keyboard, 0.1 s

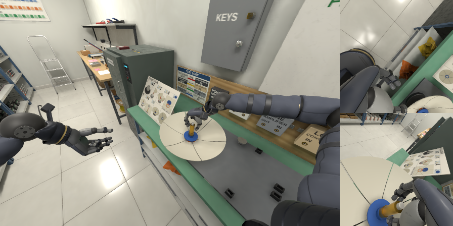R 122 435 447, 1 100 0, -74 1 67, 33, tips 15 23 124, 24 71 125, 6 71 125, -10 40 66, -22 39 59. L -251 357 312, 81 31 51, 34 -94 4, 41, tips 15 -19 125, 23 -75 126, 7 -75 125, -10 -40 66, -21 -39 60. Base. Camera 1469, 0 61 79, 100 0 0

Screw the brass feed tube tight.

R> d1 q8 x1 L> x1
